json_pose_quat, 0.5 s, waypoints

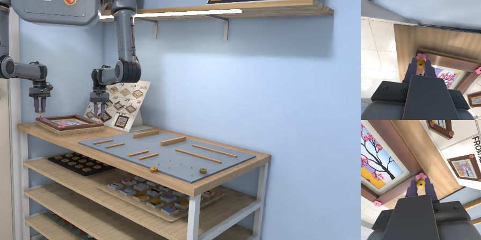R 282 -143 80, 0 0 -100, 21 -98 0, 23. L 380 177 80, 0 0 -100, 60 -80 0, 23. Base. Camera -1482 -280 402, 97 -16 -18, -15 -99 6
{"right": {"position": [0.282, -0.143, 0.080], "rotation": [0.001, 0.994, 0.106, 0.000], "gripper": 0.023}, "left": {"position": [0.380, 0.177, 0.080], "rotation": [0.002, -0.949, -0.317, 0.002], "gripper": 0.023}, "base": [0.000, 0.000, 0.000]}

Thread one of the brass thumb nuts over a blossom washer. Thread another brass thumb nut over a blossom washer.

{"right": {"position": [0.282, -0.144, 0.071], "gripper": 0.000}, "left": {"position": [0.380, 0.175, 0.069], "rotation": [-0.002, -0.948, -0.317, 0.003], "gripper": 0.000}}
